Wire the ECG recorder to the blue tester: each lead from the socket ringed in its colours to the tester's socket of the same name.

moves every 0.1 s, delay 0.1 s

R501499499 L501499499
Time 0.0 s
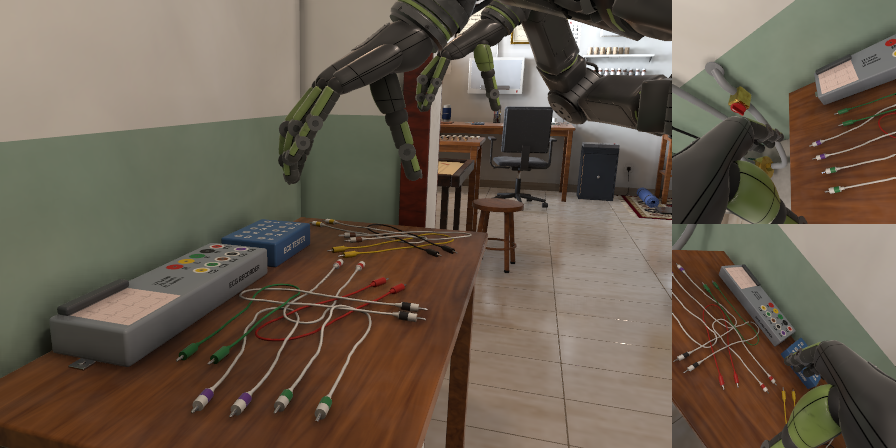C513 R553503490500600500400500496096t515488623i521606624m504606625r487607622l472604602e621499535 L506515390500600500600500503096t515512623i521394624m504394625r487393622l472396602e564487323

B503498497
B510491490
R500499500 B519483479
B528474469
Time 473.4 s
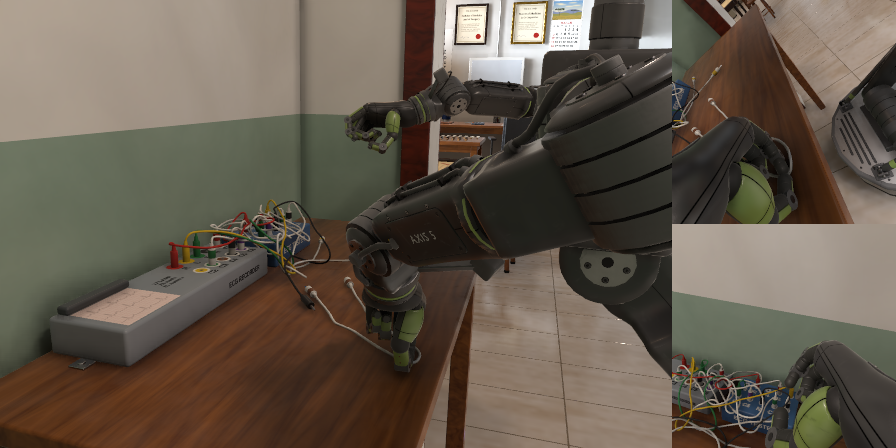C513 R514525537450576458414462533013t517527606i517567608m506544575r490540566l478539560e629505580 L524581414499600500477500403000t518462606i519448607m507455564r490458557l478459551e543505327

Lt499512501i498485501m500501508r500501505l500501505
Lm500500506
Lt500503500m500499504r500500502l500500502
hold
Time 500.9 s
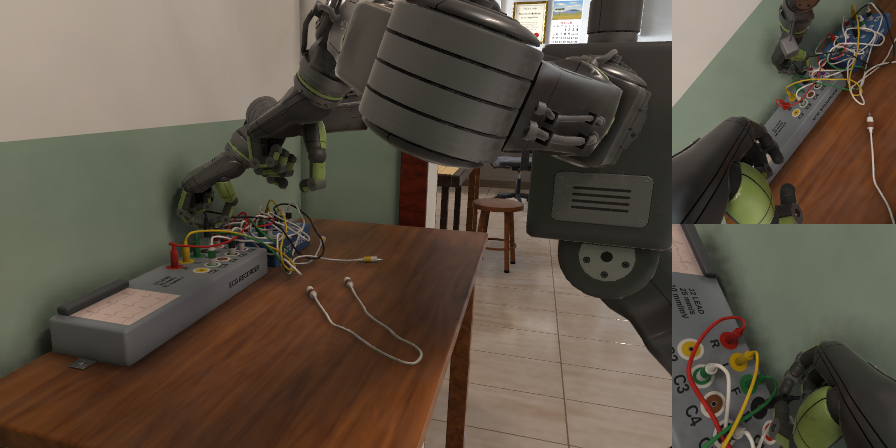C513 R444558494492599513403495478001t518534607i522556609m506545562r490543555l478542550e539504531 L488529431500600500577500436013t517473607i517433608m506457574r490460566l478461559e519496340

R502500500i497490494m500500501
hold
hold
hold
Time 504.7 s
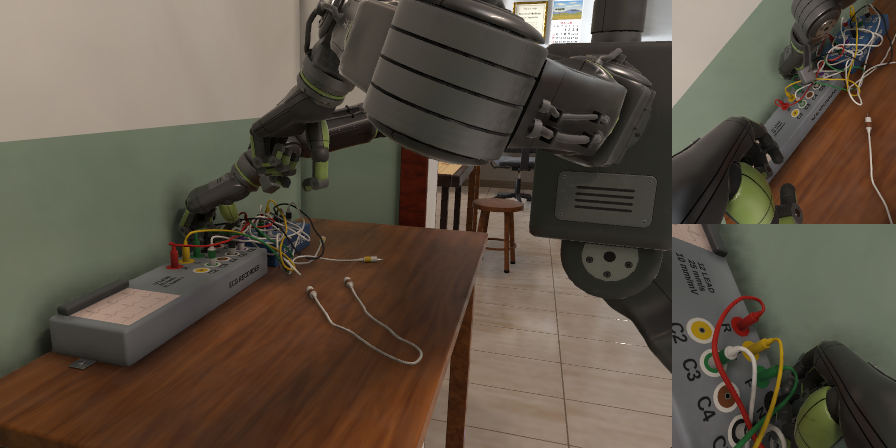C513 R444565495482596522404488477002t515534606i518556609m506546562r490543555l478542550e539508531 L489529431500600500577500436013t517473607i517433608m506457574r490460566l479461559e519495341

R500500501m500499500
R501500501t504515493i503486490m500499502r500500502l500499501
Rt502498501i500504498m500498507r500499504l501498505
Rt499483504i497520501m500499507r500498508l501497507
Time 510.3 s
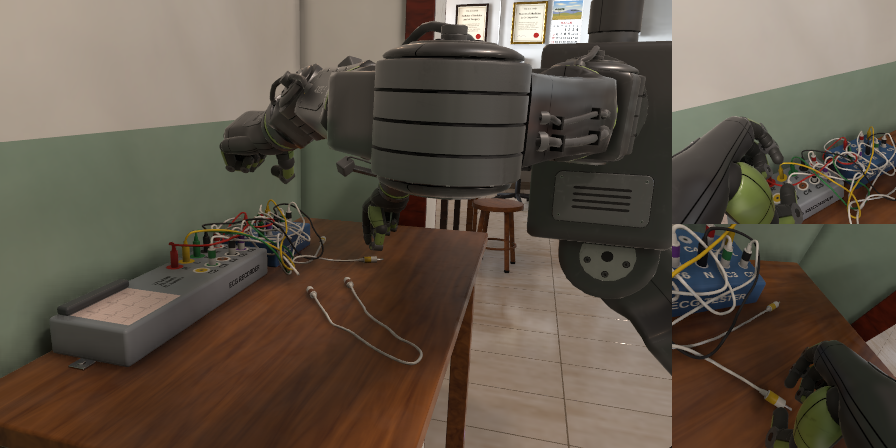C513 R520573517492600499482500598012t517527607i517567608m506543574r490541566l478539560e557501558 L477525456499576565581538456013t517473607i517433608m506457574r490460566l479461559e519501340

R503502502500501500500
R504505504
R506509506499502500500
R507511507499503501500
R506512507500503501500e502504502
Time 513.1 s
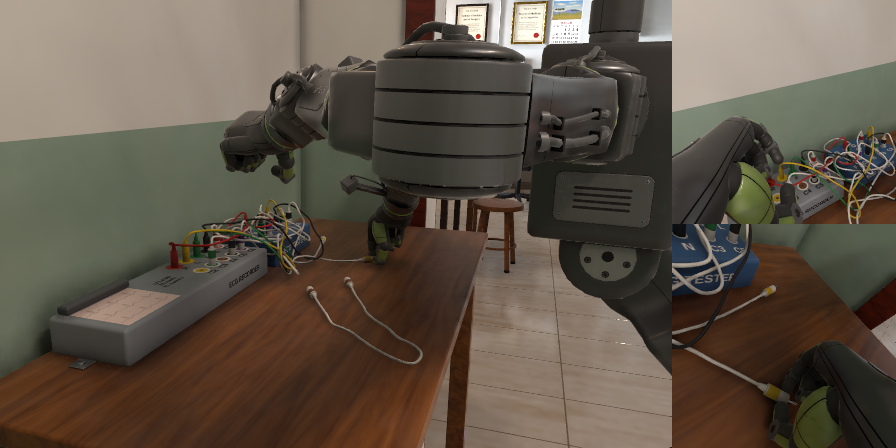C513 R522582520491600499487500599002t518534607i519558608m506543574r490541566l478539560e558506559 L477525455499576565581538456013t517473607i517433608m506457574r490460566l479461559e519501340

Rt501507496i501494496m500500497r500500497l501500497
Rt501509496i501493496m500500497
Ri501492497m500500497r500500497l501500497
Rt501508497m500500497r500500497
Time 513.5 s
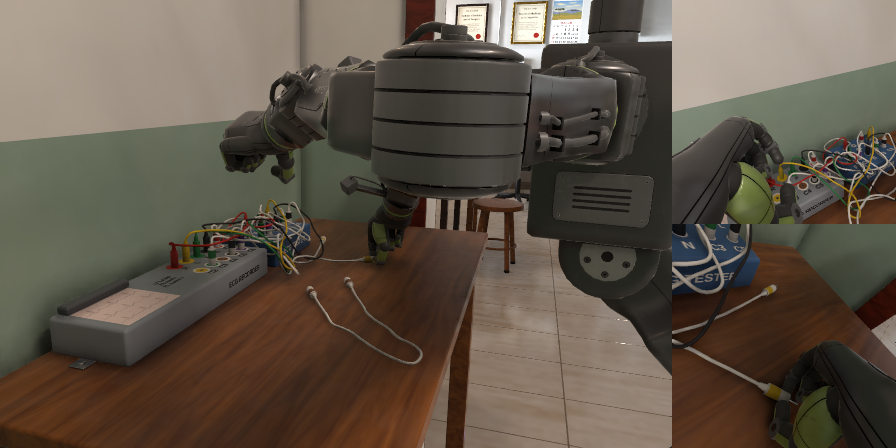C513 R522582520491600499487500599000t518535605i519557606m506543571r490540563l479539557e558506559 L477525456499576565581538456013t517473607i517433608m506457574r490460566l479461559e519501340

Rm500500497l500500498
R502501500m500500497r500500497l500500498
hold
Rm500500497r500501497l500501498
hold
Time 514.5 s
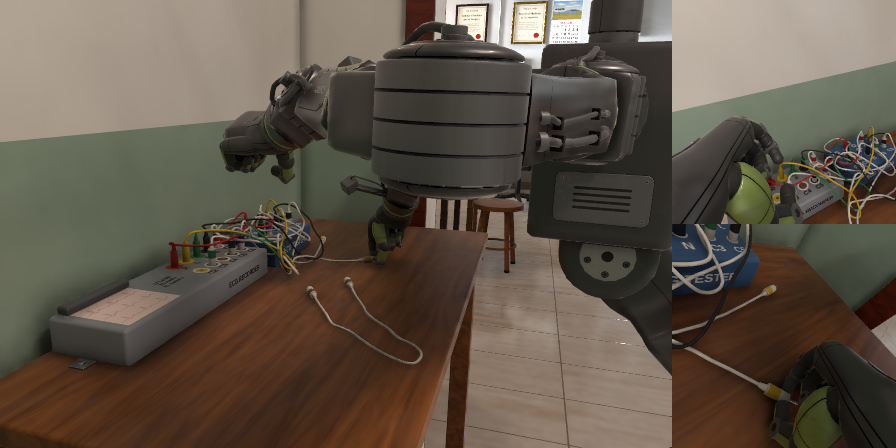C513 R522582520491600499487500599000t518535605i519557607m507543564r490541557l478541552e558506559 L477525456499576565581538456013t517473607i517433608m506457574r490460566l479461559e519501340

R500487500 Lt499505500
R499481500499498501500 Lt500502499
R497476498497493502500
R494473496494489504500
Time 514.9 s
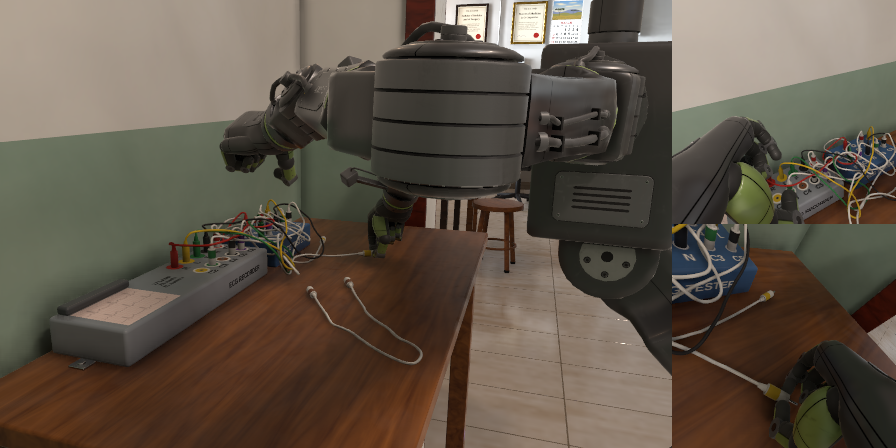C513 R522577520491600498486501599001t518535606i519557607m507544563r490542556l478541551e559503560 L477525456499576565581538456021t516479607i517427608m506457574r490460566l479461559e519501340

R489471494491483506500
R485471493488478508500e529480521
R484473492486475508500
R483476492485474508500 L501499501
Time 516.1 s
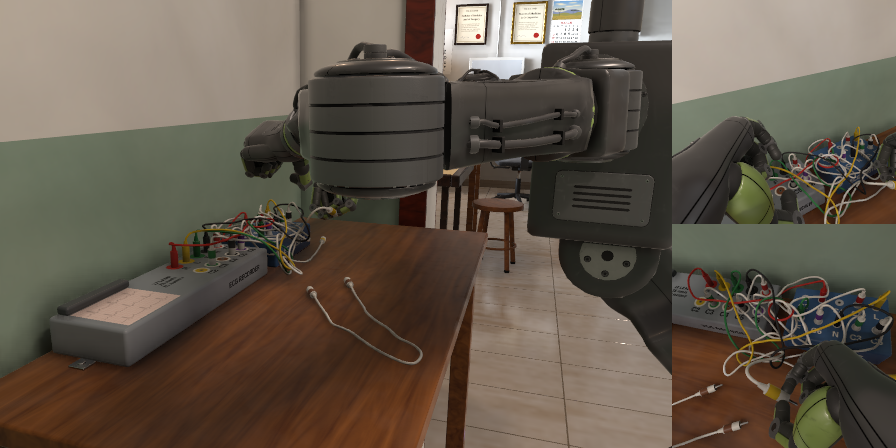C513 R501556507510576436411536529001t518535606i519557607m507544563r490542556l478541551e581500575 L483530471500576565581538456022t517479607i517427608m506457574r490460566l479461559e507504352

R483490491487478496500e473518485 L515511539
R483488490488479495500 L515509538
R485490490489481495500 L514509534
R488492491490484496500t501509496i502491496m500501499r500501499 L512509528
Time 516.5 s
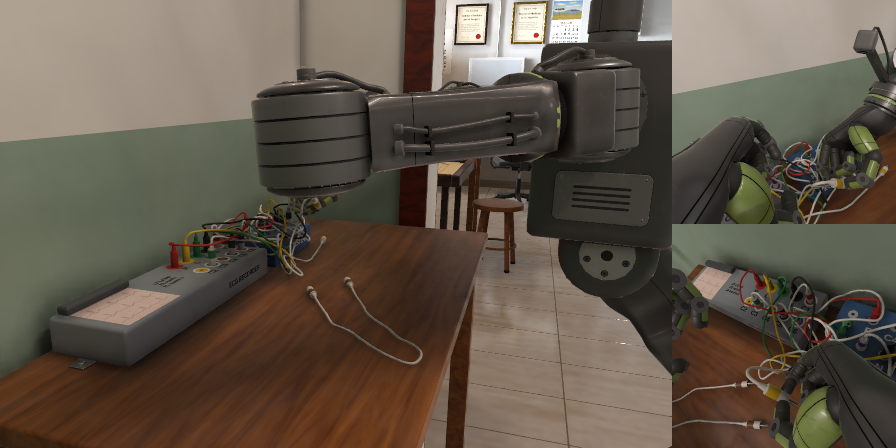C513 R494551503536561429411544493001t518535606i519557607m507544563r490542556l478541551e570507569 L489534488500576565581538455022t517479607i516427608m506457574r490460566l479461559e496507370

R491492493493489498500 L509504519
R495495495496493499500 L506502512500500501500
R499497497498496499500
L502499501
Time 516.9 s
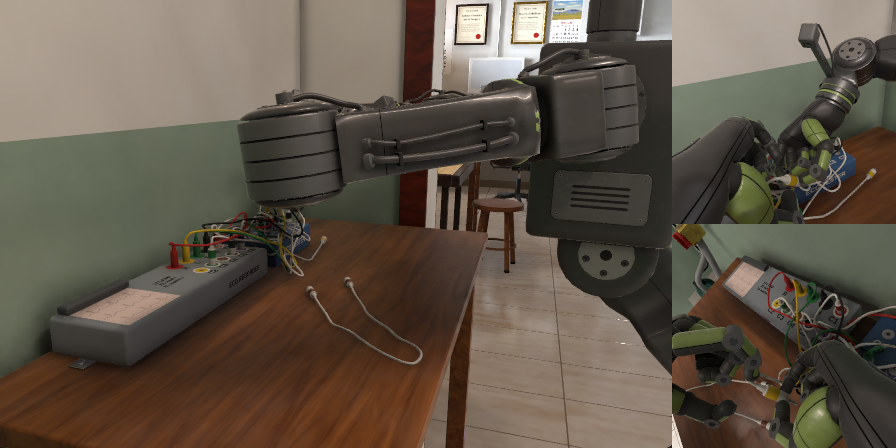C513 R490548500551551431416546472001t518535606i520556608m506545562r490543556l478541551e560511561 L492537497500576565581538456022t517479607i517427608m506457574r490460566l479461559e492512380

R501499500 L501499500
hold
Lt501495500i501505500
L499501501499500500500
L496504502497499501500i501505500
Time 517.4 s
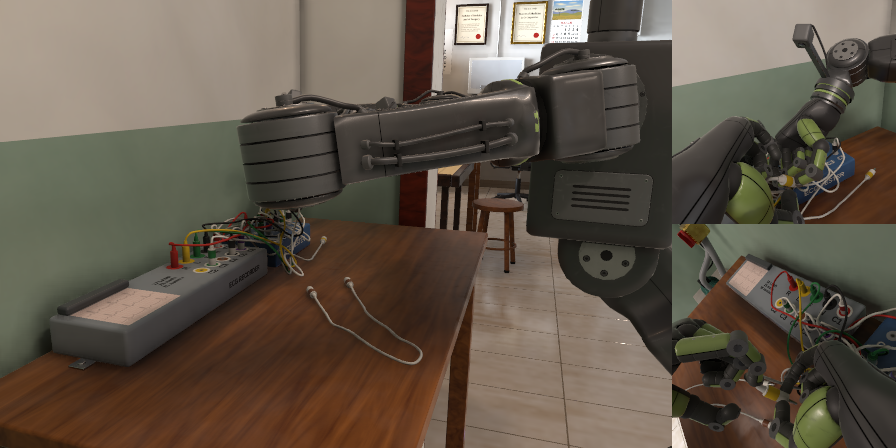C513 R490548500552550431417546470001t518535606i520556608m506545562r490543556l478541551e559511560 L492538498499576565581538456020t517478607i517428608m506457574r490460566l479461559e492512381

L493507504496498502500t500498500i500503500
L492509505496498503500i500502500
L495509506497499502500t500498500
L498507506498499501500t499501499i500502499
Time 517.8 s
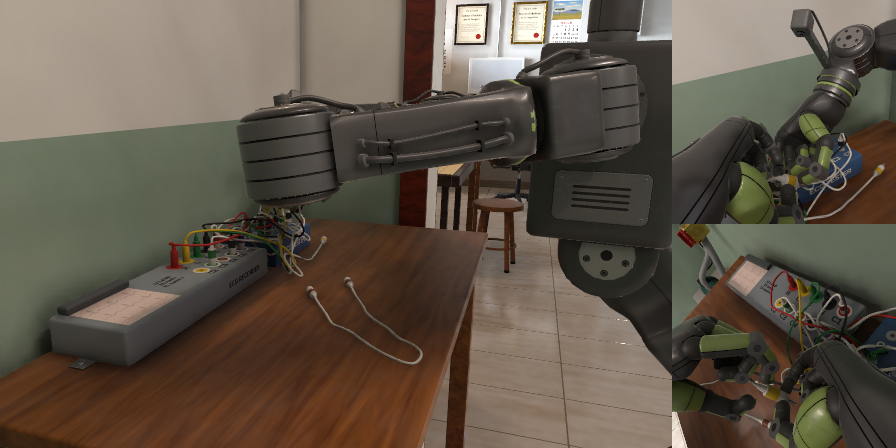C513 R490548500552550431416546471001t518535606i520556608m506545562r490543556l478541551e559511560 L489541499496579561581538455013t517473607i517434608m506457573r490460566l479461559e491512384

L501505505t500497498i501506498m500499499r500500498l500500499
L502504503t500499500i500501500m500499502r500499500l501500500
L501502502t501496499i501503499m500500499r500500499l501500499
Lt500500501i499497501m500500502r500500501l500500501
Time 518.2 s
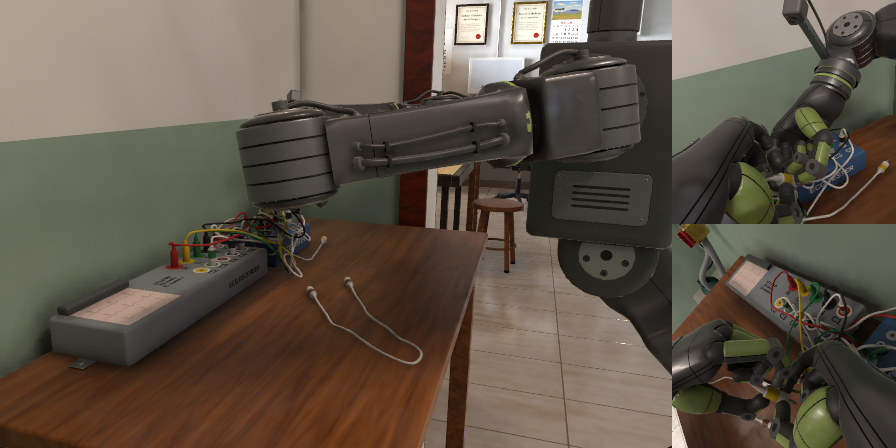C513 R490548500552550431416546470001t517535606i520556608m506545562r490543556l478541551e559511560 L488543501495580560581538455009t517471605i518438607m506456572r490460565l479461559e491513387

Lt500501501
Lm500500503
hold
L501499499t500495500i500505500
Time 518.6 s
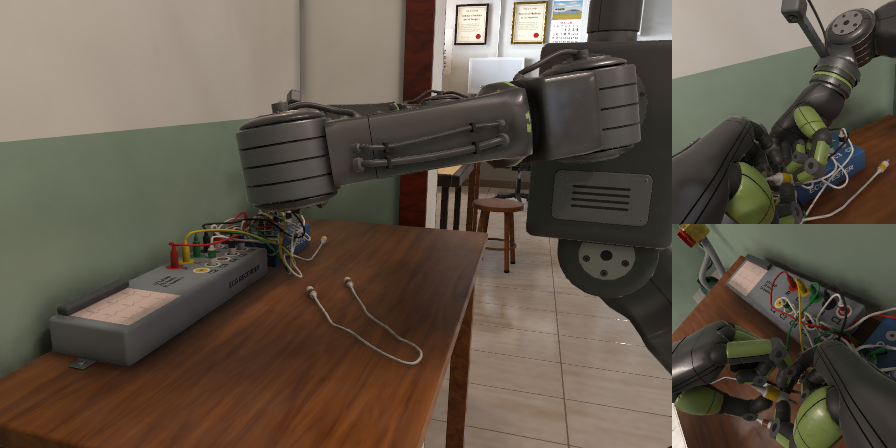C513 R490548500552550431416546470001t517535606i520556608m506545562r490543556l478541551e559511560 L488544501495580560581538455011t517472607i517435608m506456574r490460566l478461560e491514387

Lm499500500
Lt500500499i501505500
Lt500502499i501505500m500500499
Li500505500
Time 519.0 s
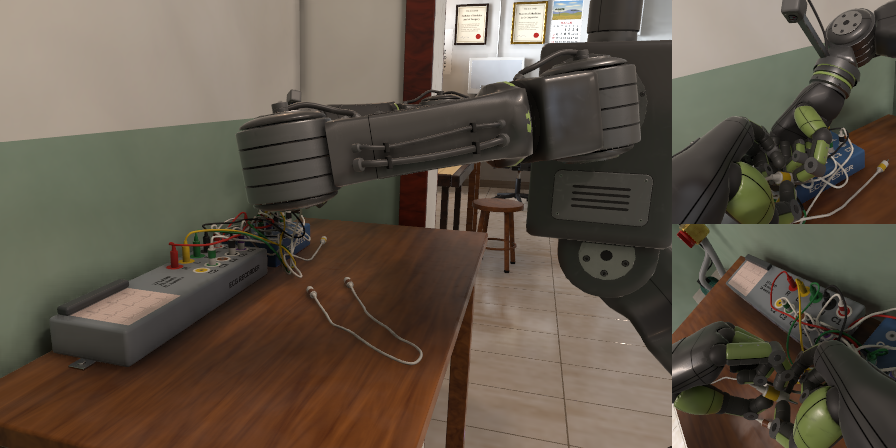C513 R490548500552550431416546470001t517535606i520556608m506545562r490543556l478541551e559511560 L488544501495580560581538455007t517470607i518439608m506456575r490460566l478461560e491514387

Li500505500
Li500505500
Li501505500
Li501505499
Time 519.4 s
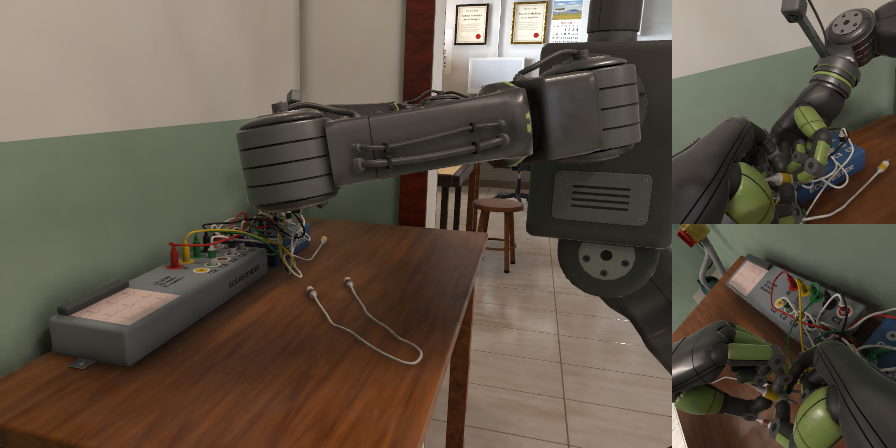C513 R490548500552550431417546470001t517535606i520556608m506545562r490543556l478541551e559511560 L488544501495580560581538455006t517472606i519445608m506456574r490460566l478461560e491514387

Li500503499
Lt501493498i501506496m500500499r500500499l501500499
Lt501486495i502512492m500500497r500500497l501500497
Lt502481491i504517487
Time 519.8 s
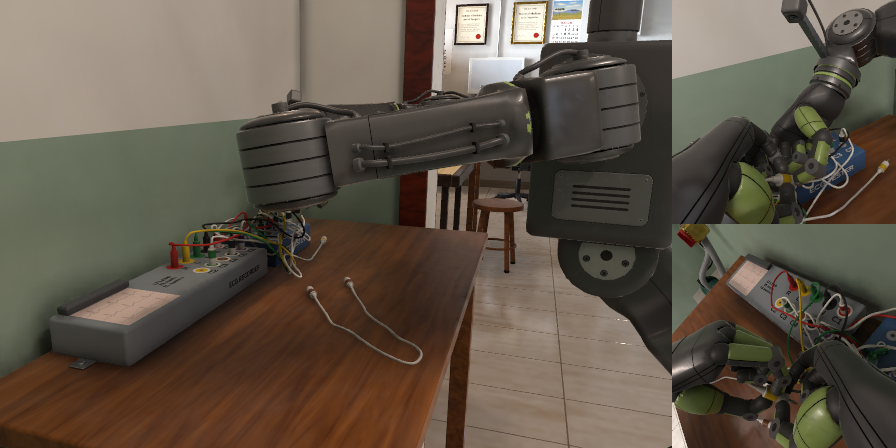C513 R490548500552550431417546470001t517535606i520556608m506545562r490543556l478541551e559511560 L488544501495580560581538455004t518471606i519447608m506456574r490460566l479461560e491514387

Lt502483492i504517488m500500497r500500497l501500497
Lt501488493i503515490m500500497r500500497l501500497
Lt500491495i502513492m500500497
Lt500490494i503513491m500500497r500500497l500500498
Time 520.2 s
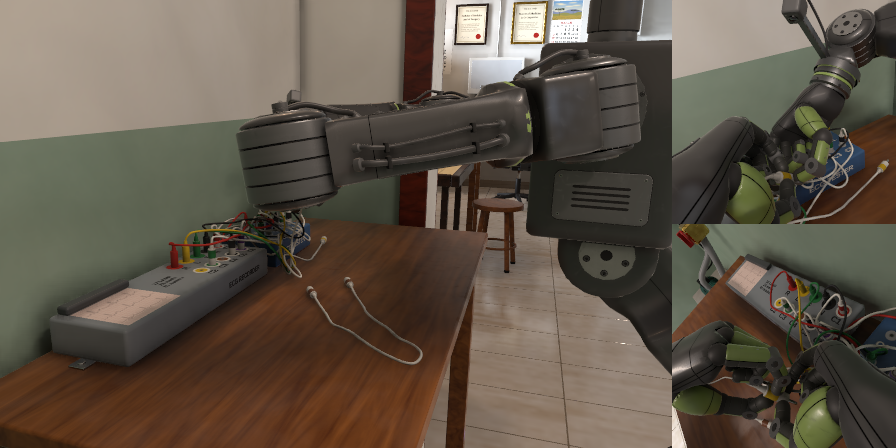C513 R490548500552550431416546471001t517535606i520556608m506545562r490543556l478541551e559511560 L488544501495580560581538455002t518468607i518446610m506456571r490460562l479461556e491514387

Lt500489494i503514490m500500497r500500497l500500498
L501500501t501487493i503516489m500500497l500500498
Lt501485491i504518487m500500497r499499498l500499498
Lt501483490i504520486m500500497
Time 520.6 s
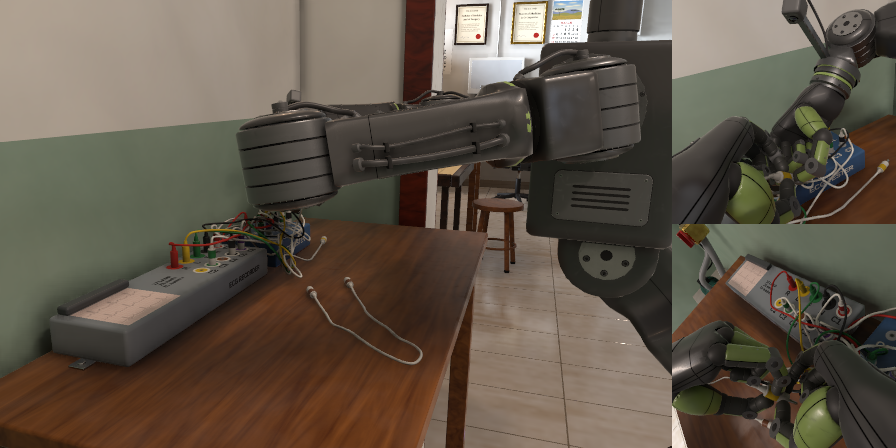C513 R490548500552550431417546471001t517535606i520556608m506545562r490543556l478541551e559511560 L488544501495580560581538455002t518468607i519446610m506455568r491460558l479461553e491514387

Lt501481488i505521483m500500497
Lt502479487i506523482m500500497r500499499l500499499
Li505523482m500500497
Lr500499499
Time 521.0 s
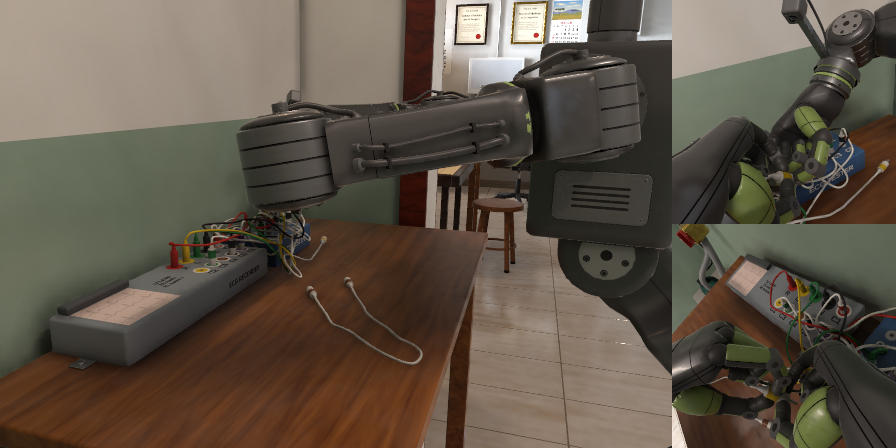C513 R490548500552550431417547471001t517535606i520556608m506545562r490543556l478541551e559511560 L488544501495580560581538455002t518468608i519446610m506455566r490459557l479459552e491514387

Rt502510496m500500501 Lm500500497r500498499
Rt501506497i500495496m500499503r500499502l500499501
Rt501498501i499503499m500499506r500498506l501498506
Rt500493502i498509500m500498508r500497507l501498505
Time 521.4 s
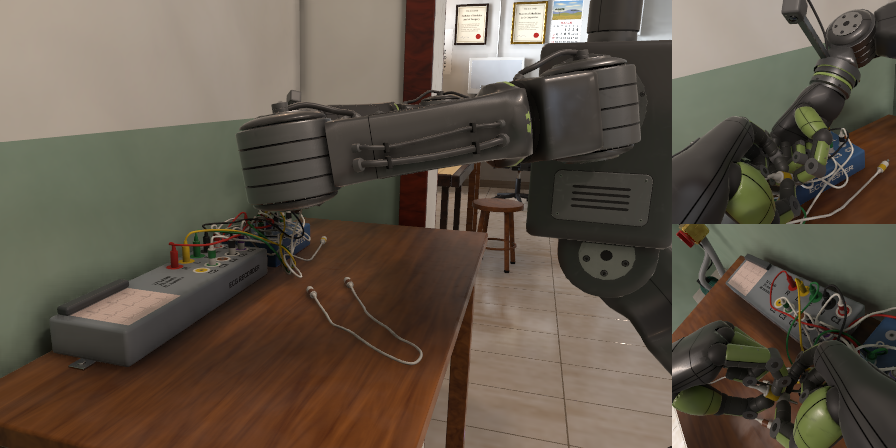C513 R490548500552550431417547470001t517535606i519557608m506545563r490543556l478541551e559511560 L488544501495580560581538455002t518468608i519446610m506455564r490457556l478459551e491514387

Rt500492502i498509500m500499508r500499507
Rt500493501i498508500m500500506l500500502 Lt501483489i504520484m500500498l500499499
Rt500497499i499503500r500501503 Lt500487492i503516488r499499499
Rt500500499r500500502l500500502 Lt500490494i503514490
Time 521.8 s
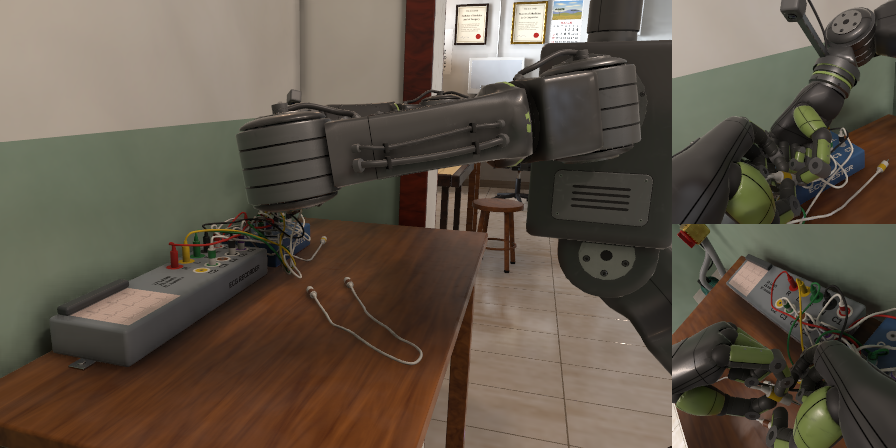C513 R490548500552550431416546470012t517527608i517566608m507543573r490540564l479539556e559511560 L488544502495580560581538455002t518467608i519446611m506455564r490457556l478458551e491514387

Ri500499500l500500502
hold
hold
R500498502l501500501
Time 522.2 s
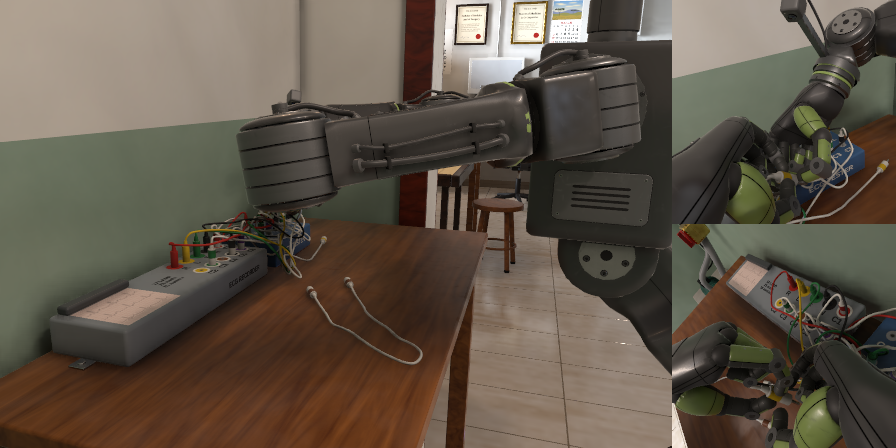C513 R490548500552550431416546470013t517527607i517567608m507544574r490540566l478539559e559511560 L488544502495580560581538455002t518468608i518446610m506454563r489456555l478458550e491514387

R499497505
R497495510501500501500
R497492516502501502500 L500499500499501500500
R504488523507502504500 L496498503497501501500
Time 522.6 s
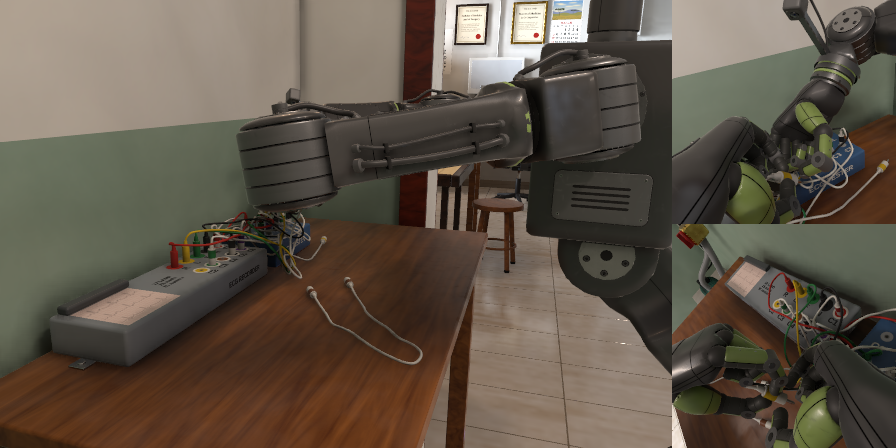C513 R489547502552551431416546471013t517527607i517567608m507544574r490540566l479539560e559510560 L488544502495580560581538455002t518468608i518446610m506454563r489456555l478458550e491514387

R514485527512503507500e523479521 L491496507493502502500
R528483527518504510500 L484492513487504503500e494470519
R540482526523506513500 L477489519482506504500
R547481525525506515500 L470489523478507506500t500489493i503515489r500500501l500500501
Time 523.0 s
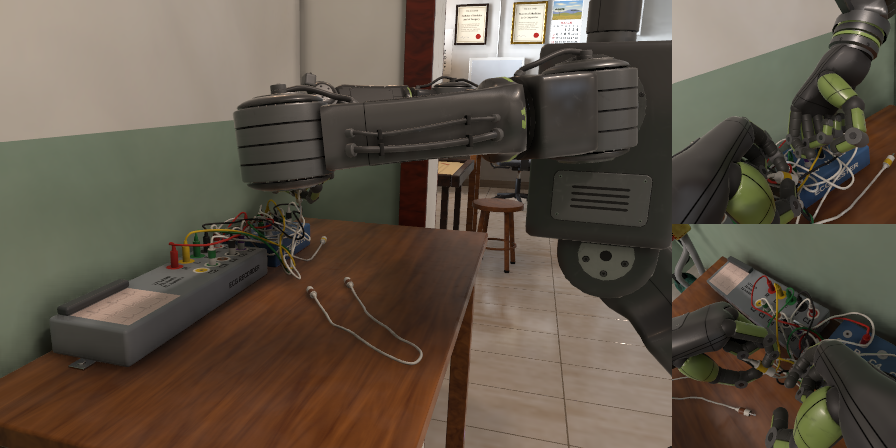C513 R494542513543567439411542482013t517527607i517567608m507544574r490540566l479539560e569502568 L484543504495586551578535448002t518468608i518446610m506454563r489456555l478458550e489507392

R549482524526506515500 L465491526475508506500t501487492i504517488
R549483523527506515500 L463496527475507506500t501485490i504518486
R548484521527506514500 L464503526478507506500t501483489i504520484e509481554
R544485519524506513500 L468512523482506505500t501481488i505521483
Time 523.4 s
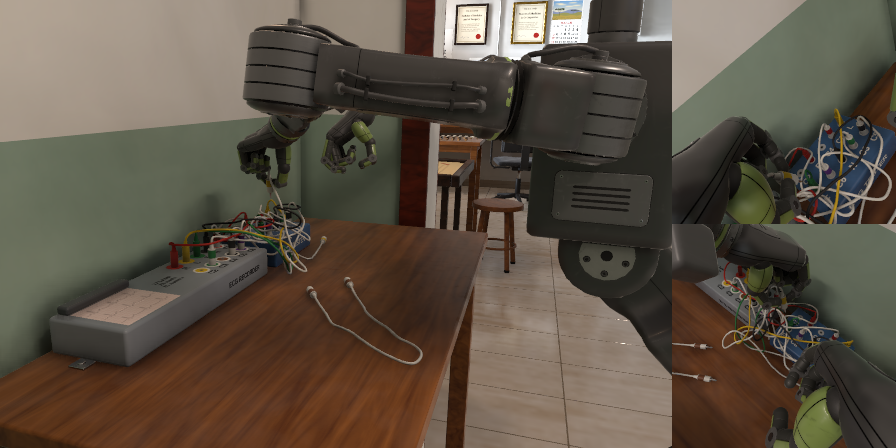C513 R513536525520592467403522504013t517527607i517567608m507544574r490540566l479539560e594491579 L469541514491598519569519431002t519468608i519446610m506454563r490457556l477458551e490492411

R538488516521505511500 L472517519485505504500t501479486i505523481
R528491511515503507500 L480522512489503503500
R517495506510502504500 L487524506494502502500
R508497502 L493524502
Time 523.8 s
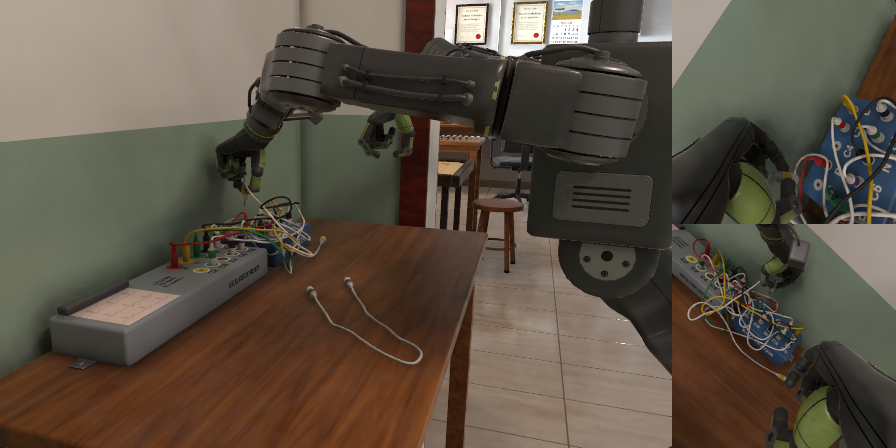C513 R529531534501600495401502516013t517527607i517567608m507544574r490540566l479539560e612490581 L457547523487599497563506423002t519467608i519446610m506454563r490456556l477458551e494493430

R502498499502500500500 L498521499499500501500t500483489i504520484r500500499l501500499
L501514498t499487492i503516488m500500499
L501507499t499490494i503514490
L502503499
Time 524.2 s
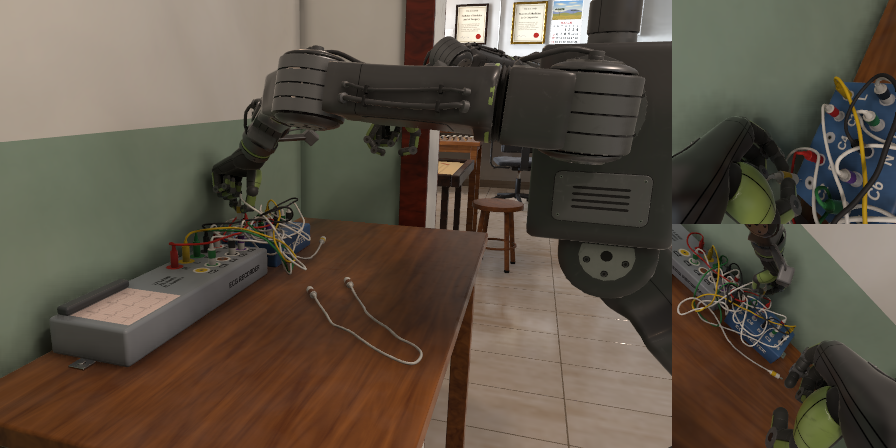C513 R530531535499600500401499517013t517527607i517567608m507544574r490540566l479539560e614490581 L455556523486599494563504422002t519467608i519446611m506454563r490457556l478458550e494498432

Lm500501500
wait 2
L500499499
hold
R501499498
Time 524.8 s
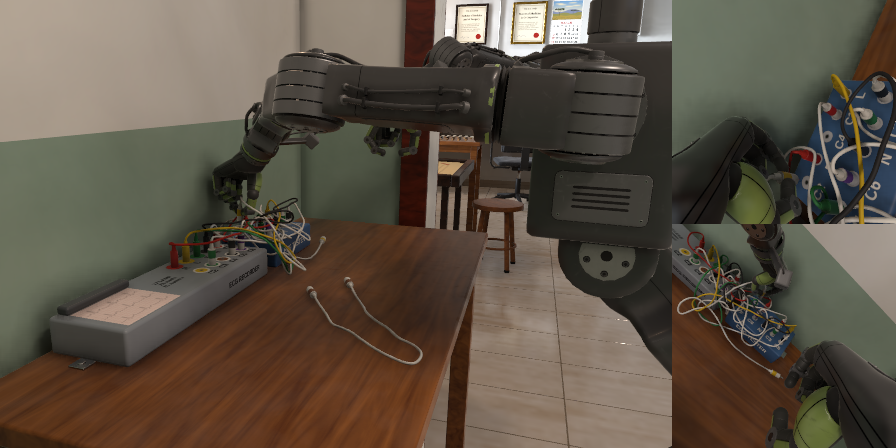C513 R530531535500600500401500517013t517527607i517567608m507544574r490540566l479539560e614490581 L455557523485599494563505422002t519468608i518446610m507455563r490457555l478458550e494498433

hold
R500499498
R500499498
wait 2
L500501499500500499500
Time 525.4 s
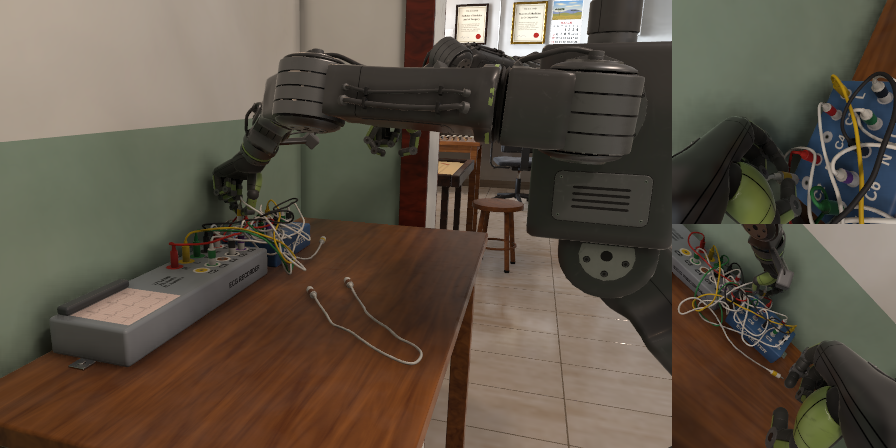C513 R530531535500600500401500517013t517527607i517567608m507544574r490540566l479539560e613490581 L455557523485599494563505422002t519468608i518446610m507455563r490457555l478458550e494498433

L499504499
L498506499499500498500
L497507499499500498500
L498507499499500498500
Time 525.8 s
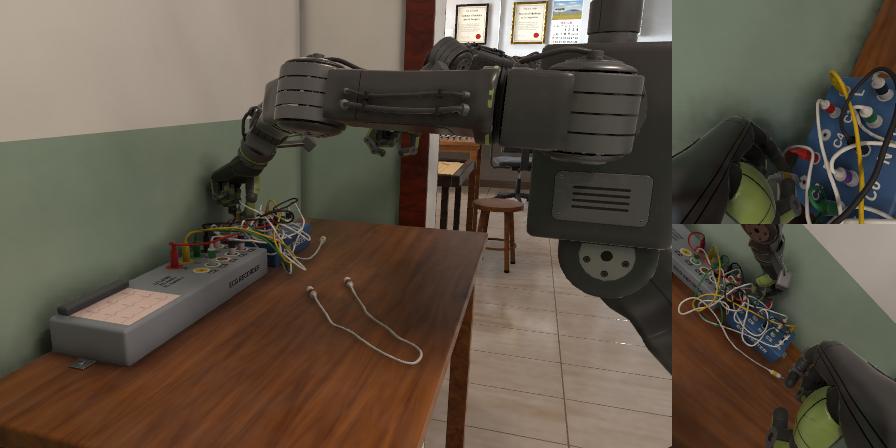C513 R530531535500600500401500517013t517527607i517567608m507544574r490540566l479539560e613490581 L455560524488599493563502422002t519468608i518446610m507455563r490457555l478458550e495500434

L500506498
L501504498
L500503498e501500503
L500502499t500488493i504515489
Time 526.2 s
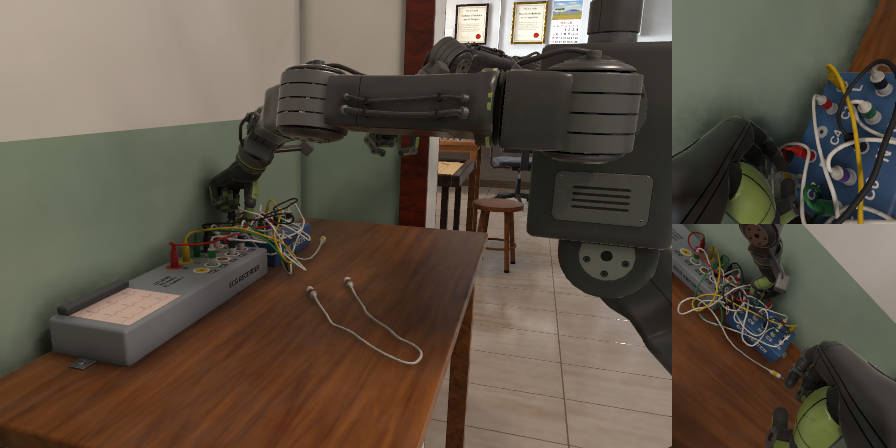C513 R531531535500600500401500517013t517527607i517567608m507544574r490540566l479539560e613490581 L454562523489599492563501422002t519468608i518446610m507455563r490457555l478458550e495502435

Lt500486492i504517488
Lt500484490i504518486l500500501
Lt501482489i505520485
Lt501480487i505522482
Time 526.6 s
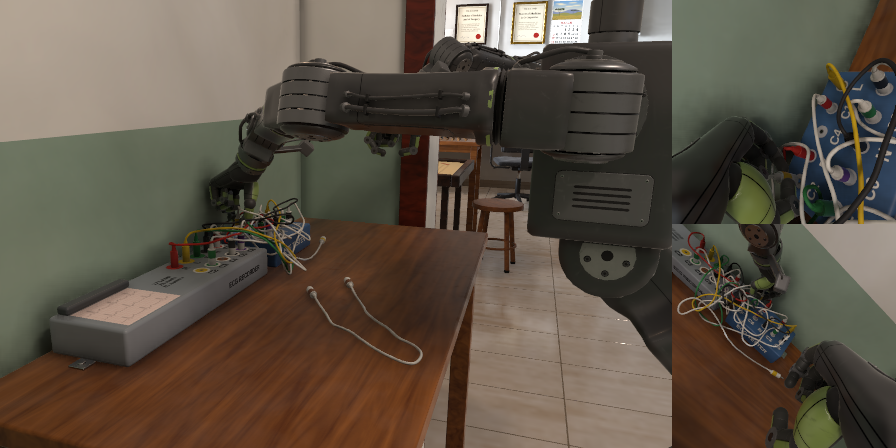C513 R531531535500600500401500517013t517527607i517567608m507544574r490540566l479539560e613490581 L454562523489599492563501422002t519468608i519446610m507455563r490457555l478458551e495501435

L501504499t501479486i505523481
L501506499
L501509498
L501509499
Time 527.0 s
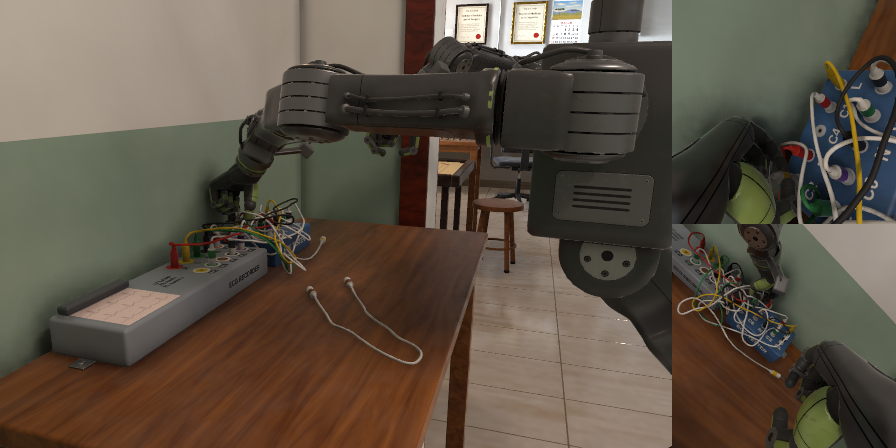C513 R531531535500600500401500517013t517527607i517567608m507544574r490540566l479539560e613490581 L454563524489599493563501422002t519467608i519446610m506455563r490457555l478458551e495502435

L501511498
L501513498
L501515498
L501515499
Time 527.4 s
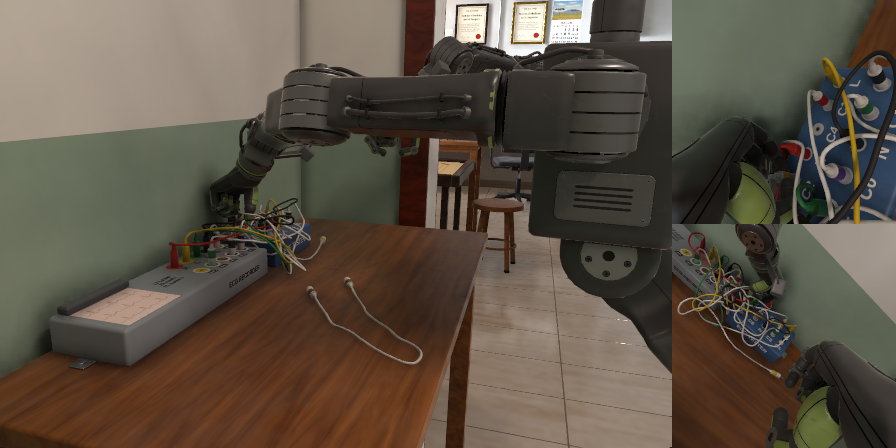C513 R531531535499600500401499517013t517527607i517567608m507544574r490540566l479539560e613490581 L454565524489599493563502422002t519467608i519446610m506455563r490457555l478458551e495503435

L501517498
L501518498
hold
L500518498
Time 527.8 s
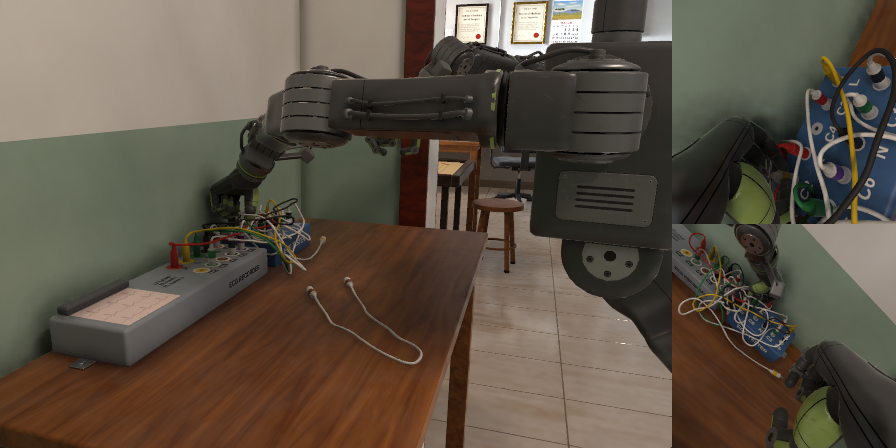C513 R531530535499600500401499517013t517527607i517567608m507544574r490540566l479539560e613490581 L454565524488599494563502422002t518467607i519445610m506455562r490457555l478458551e496504435

hold
hold
hold
L499501499t502479488i505522484m500500501
L500501498t501487493i503513490m500501503r500501502l501501502
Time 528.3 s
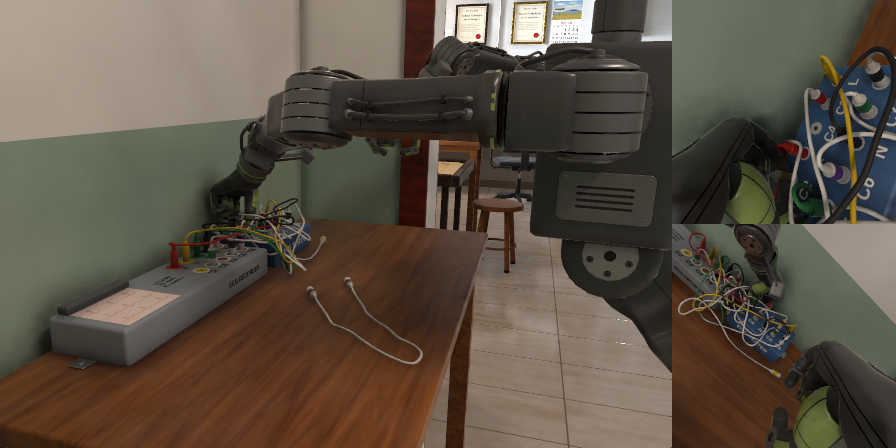C513 R531531535499600500401499517013t517527607i517567608m507544574r490540566l479539560e613490581 L454566524488599493563502422002t518467607i519445610m506455562r490457555l478458551e496504435

Lt498504500i499492499m500501506r500502506l501501503
Lt497515502i497478500m500501507r500501506l501503507
Lt497520502i497477501m500501511r500502508l500502504
L501500499t498516501i497475500m500501510r500501505l500501502
